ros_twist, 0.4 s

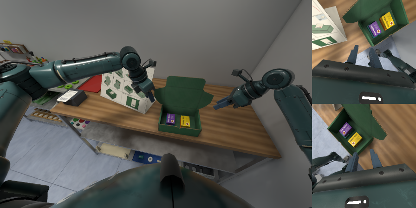R 501 -249 200, 27 44 -85, 80 -59 -5, 35. L 499 79 219, 19 -25 -95, -76 -65 3, 33. Base. Head 6 44. Camera 111 8 553, 72 8 -69, 10 -99 0

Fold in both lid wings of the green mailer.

right_twist: {linear: {x: 0.105, y: -0.039, z: 0.053}, angular: {x: 0.08, y: -0.06, z: 0.73}}
right_gripper: {position: 0.035}
left_twist: {linear: {x: 0.092, y: 0.009, z: 0.018}, angular: {x: -0.22, y: -0.07, z: -0.62}}
left_gripper: {position: 0.033}
cmd_vel: {linear: {x: 0.000, y: 0.000}, angular: {z: 0.000}}
head: {pan: 0.00, tilt: 0.00}
